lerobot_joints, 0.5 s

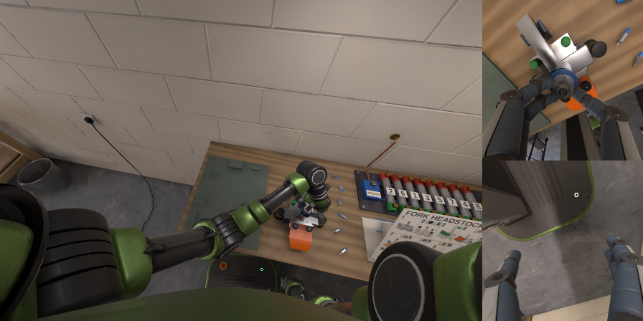R joints 21 -15 32 -3 -51 -1, 32 -206 538, 8 -3 -100, 95 -29 9, 126, tips 0 -75 146, 12 74 147, -12 74 147. L joints -52 25 79 40 -96 104, 355 -250 971, 0 0 -100, -71 -71 0, 21, tips 0 22 144, 12 -20 147, -12 -13 145. Torso joints 735. Base. Camera 100 6 1727, 53 4 -84, 8 -100 0
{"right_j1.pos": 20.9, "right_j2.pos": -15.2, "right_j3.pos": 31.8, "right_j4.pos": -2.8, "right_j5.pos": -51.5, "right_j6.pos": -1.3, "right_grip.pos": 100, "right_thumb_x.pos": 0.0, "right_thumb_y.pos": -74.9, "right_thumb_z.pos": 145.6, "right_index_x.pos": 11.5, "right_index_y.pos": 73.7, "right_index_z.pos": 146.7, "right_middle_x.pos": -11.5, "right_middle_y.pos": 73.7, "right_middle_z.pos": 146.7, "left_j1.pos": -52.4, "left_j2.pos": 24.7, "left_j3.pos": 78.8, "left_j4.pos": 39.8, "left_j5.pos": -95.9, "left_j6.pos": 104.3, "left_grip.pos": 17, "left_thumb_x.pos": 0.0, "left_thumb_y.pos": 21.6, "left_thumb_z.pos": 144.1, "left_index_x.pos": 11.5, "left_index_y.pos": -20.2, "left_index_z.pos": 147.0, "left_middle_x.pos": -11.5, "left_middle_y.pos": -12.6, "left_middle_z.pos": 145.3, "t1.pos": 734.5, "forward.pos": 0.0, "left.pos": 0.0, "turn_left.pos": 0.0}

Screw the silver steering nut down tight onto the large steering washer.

{"right_j1.pos": 20.7, "right_j2.pos": -15.3, "right_j3.pos": 31.9, "right_j4.pos": -2.7, "right_j5.pos": -51.5, "right_j6.pos": -1.2, "right_grip.pos": 100, "right_thumb_x.pos": 0.0, "right_thumb_y.pos": -74.8, "right_thumb_z.pos": 145.6, "right_index_x.pos": 11.5, "right_index_y.pos": 73.6, "right_index_z.pos": 146.8, "right_middle_x.pos": -11.5, "right_middle_y.pos": 73.6, "right_middle_z.pos": 146.8, "left_j1.pos": -55.9, "left_j2.pos": 17.5, "left_j3.pos": 89.6, "left_j4.pos": 19.9, "left_j5.pos": -72.1, "left_j6.pos": 149.4, "left_grip.pos": 34, "left_thumb_x.pos": 0.0, "left_thumb_y.pos": 33.0, "left_thumb_z.pos": 145.3, "left_index_x.pos": 11.5, "left_index_y.pos": -28.7, "left_index_z.pos": 146.9, "left_middle_x.pos": -11.5, "left_middle_y.pos": -29.5, "left_middle_z.pos": 145.9, "t1.pos": 734.5, "forward.pos": 0.0, "left.pos": 0.1, "turn_left.pos": 0.0}
